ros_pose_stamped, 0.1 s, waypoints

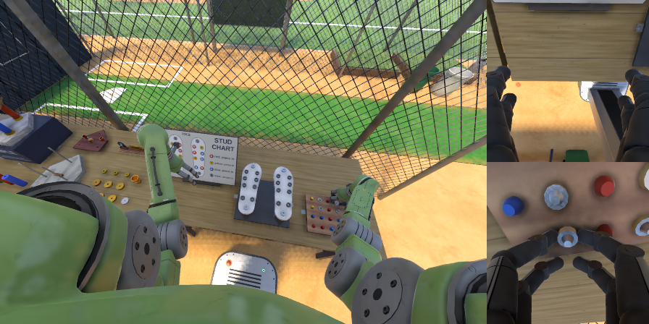R 527 -445 42, 14 -2 -99, 16 99 0, 19, tips 18 -17 146, 18 18 146, -18 13 145, -18 -13 145. L 397 351 286, 0 0 -100, 0 -100 0, 126, tips 18 74 147, 18 -74 147, -18 -74 147, -18 74 147. Base. Camera 104 12 909, 56 10 -83, 18 -98 0
right_pose: {position: {x: 0.5272, y: -0.4446, z: 0.0417}, orientation: {x: 0.079, y: 0.994, z: -0.004, w: 0.071}}
right_gripper: {position: 0.0191}
right_thumb: {thumb_x: 0.0184, thumb_y: -0.0173, thumb_z: 0.1463}
right_index: {index_x: 0.0184, index_y: 0.0177, index_z: 0.1460}
right_middle: {middle_x: -0.0184, middle_y: 0.0134, middle_z: 0.1448}
right_ring: {ring_x: -0.0184, ring_y: -0.0134, ring_z: 0.1448}
left_pose: {position: {x: 0.3967, y: 0.3505, z: 0.2861}, orientation: {x: -1.000, y: 0.000, z: 0.000, w: 0.001}}
left_gripper: {position: 0.1261}
left_thumb: {thumb_x: 0.0184, thumb_y: 0.0740, thumb_z: 0.1466}
left_index: {index_x: 0.0184, index_y: -0.0741, index_z: 0.1465}
left_middle: {middle_x: -0.0184, middle_y: -0.0741, middle_z: 0.1465}
left_ring: {ring_x: -0.0184, ring_y: 0.0741, ring_z: 0.1465}
base: {forward: 0.0000, left: 0.0000, turn_left: 0.000}

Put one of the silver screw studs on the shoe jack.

right_pose: {position: {x: 0.5270, y: -0.4441, z: 0.0458}, orientation: {x: 0.079, y: 0.994, z: -0.004, w: 0.071}}
right_gripper: {position: 0.0045}
right_thumb: {thumb_x: 0.0184, thumb_y: -0.0113, thumb_z: 0.1443}
right_index: {index_x: 0.0184, index_y: 0.0098, index_z: 0.1440}
right_middle: {middle_x: -0.0184, middle_y: 0.0094, middle_z: 0.1438}
right_ring: {ring_x: -0.0184, ring_y: -0.0094, ring_z: 0.1438}
left_pose: {position: {x: 0.3968, y: 0.3512, z: 0.2859}, orientation: {x: -1.000, y: 0.000, z: 0.000, w: 0.001}}
base: {forward: 0.0001, left: 0.0004, turn_left: 0.000}
